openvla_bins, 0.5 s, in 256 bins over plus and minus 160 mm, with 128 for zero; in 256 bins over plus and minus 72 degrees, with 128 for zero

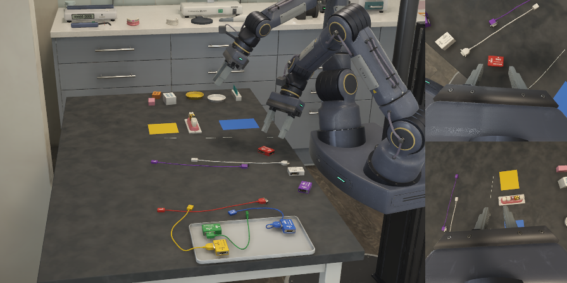R 17 -203 1945, -58 78 24, -15 -39 91, 31. L 194 -32 1878, -40 91 -5, -72 -28 63, 58. Camera 1616, 1 -91 -41

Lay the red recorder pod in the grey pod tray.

128 128 128 128 128 128 72 126 132 126 128 128 128 134
